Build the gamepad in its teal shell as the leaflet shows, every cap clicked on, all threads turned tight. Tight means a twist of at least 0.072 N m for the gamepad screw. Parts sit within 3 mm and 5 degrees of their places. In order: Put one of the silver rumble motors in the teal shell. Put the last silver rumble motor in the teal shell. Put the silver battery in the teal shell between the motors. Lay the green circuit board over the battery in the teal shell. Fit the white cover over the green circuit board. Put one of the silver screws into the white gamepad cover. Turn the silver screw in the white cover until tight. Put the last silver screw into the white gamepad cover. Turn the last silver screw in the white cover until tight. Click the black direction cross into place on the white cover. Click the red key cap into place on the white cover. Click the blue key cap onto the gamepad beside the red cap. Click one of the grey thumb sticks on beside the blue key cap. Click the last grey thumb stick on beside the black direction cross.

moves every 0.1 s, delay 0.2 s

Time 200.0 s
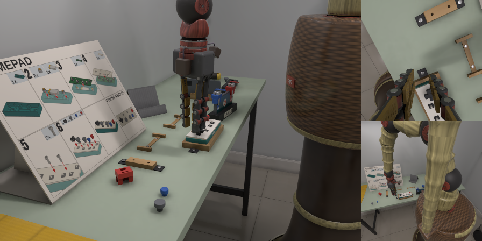C521 R503573437500600501421499561028e547410456

R482499437498481500500
R482500439499481500500
R483503443499482500500
R486507450499484500500
R490511463498488501500
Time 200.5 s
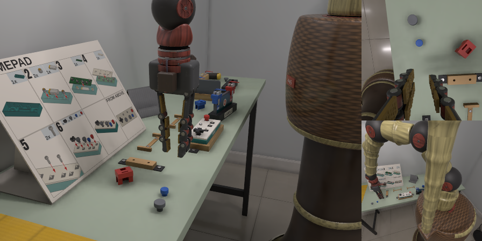C521 R493574404500600501405500530028e546420439

R493513476498491501500
R497511489499495500500
R499507498
R501504502499500501500
R501502502
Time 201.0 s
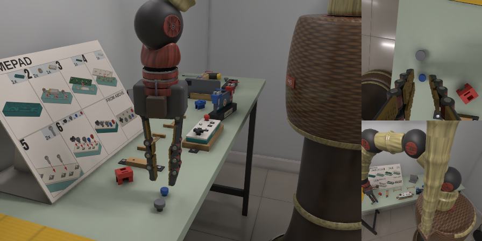C521 R489580392501600500401501516028e544430432

R501500501
hold
hold
hold
R501505506
